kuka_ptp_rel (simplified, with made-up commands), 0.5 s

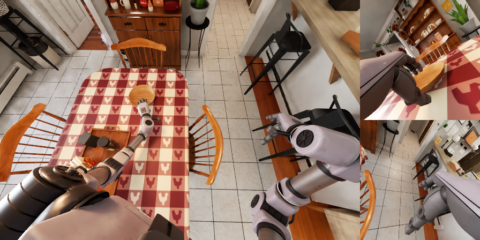R joints 35 15 118 -164 115 -172, 522 -204 1167, 0 0 -100, 100 0 0, 96, tips 15 -12 123, 26 105 124, 5 106 125, -16 106 122, -40 102 103. L joints -3 14 64 -85 -40 118, 483 481 824, 42 46 -78, -52 -59 -62, 64, tips 15 -6 124, 24 -85 125, 5 -86 125, -14 -85 122, -36 -86 109. Torso joints 703. Base. Head 30 67. Camera 210 29 1632, 34 20 -92, 50 -87 0

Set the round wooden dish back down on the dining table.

L: PTP_REL {A1 -4.87, A2 -1.07, A3 19.33, A4 18.86, A5 -4.69, A6 -23.87}
L: GRIP(62.4)
